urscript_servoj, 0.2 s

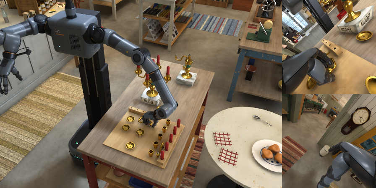R joints 79 44 -46 90 -124 92 -128, 606 -26 425, 0 0 -100, 100 0 0, 96, tips 17 -13 122, 29 106 123, 6 107 125, -18 107 121. L joints 29 83 -104 45 -16 81 6, 251 606 27, -1 -3 -100, 31 95 -4, 31, tips 17 -23 124, 26 -71 125, 6 -71 125, -13 -40 66. Torso joints 793. Base. Camera 1340 952 1205, -73 -27 -63, -35 94 0
servoj([1.3714, 0.7736, -0.8051, 1.5639, -2.1559, 1.6079, -2.2284]) # right
rq_move(0) # right
set_thumb([0.017, -0.013, 0.122]) # right
set_index([0.029, 0.106, 0.123]) # right
set_middle([0.006, 0.107, 0.125]) # right
set_ring([-0.018, 0.107, 0.121]) # right
servoj([0.5060, 1.4425, -1.8131, 0.7838, -0.2730, 1.4181, 0.0980]) # left
rq_move(173) # left
set_thumb([0.017, -0.023, 0.124]) # left
set_index([0.026, -0.071, 0.125]) # left
set_middle([0.006, -0.071, 0.125]) # left
set_ring([-0.013, -0.040, 0.066]) # left
set_torso([0.793])
set_base([0.000, 0.000, 0.0000])

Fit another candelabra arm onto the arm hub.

servoj([0.5063, 1.4430, -1.8129, 0.7849, -0.2733, 1.4174, 0.0982]) # left
rq_move(200) # left
set_thumb([0.017, -0.029, 0.124]) # left
set_index([0.026, -0.066, 0.125]) # left
set_middle([0.006, -0.065, 0.125]) # left
set_ring([-0.014, -0.040, 0.067]) # left
set_base([0.000, 0.000, 0.0003])
